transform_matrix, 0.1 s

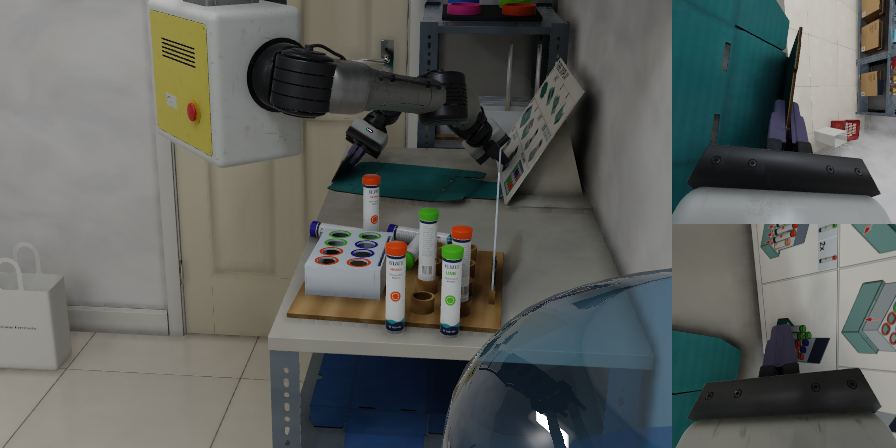R 759 60 911, 76 8 -65, 63 -37 69, 0. L 460 278 893, -74 -13 -67, -53 71 45, 3. Base. Camera -741 -1607 1528, 49 80 -34, 85 -52 0
right matrix: 0.184 0.626 0.758 0.759 0.927 -0.368 0.079 0.060 0.328 0.688 -0.648 0.911; gripper: 0.000
left matrix: -0.417 -0.533 -0.736 0.460 -0.690 0.713 -0.126 0.278 0.592 0.455 -0.665 0.893; gripper: 0.003
base: 0.000 0.000 0.000

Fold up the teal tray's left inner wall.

right matrix: 0.186 0.618 0.764 0.767 0.928 -0.366 0.070 0.050 0.323 0.696 -0.642 0.908; gripper: 0.005
left matrix: -0.398 -0.517 -0.758 0.451 -0.695 0.709 -0.118 0.276 0.599 0.479 -0.642 0.888; gripper: 0.000
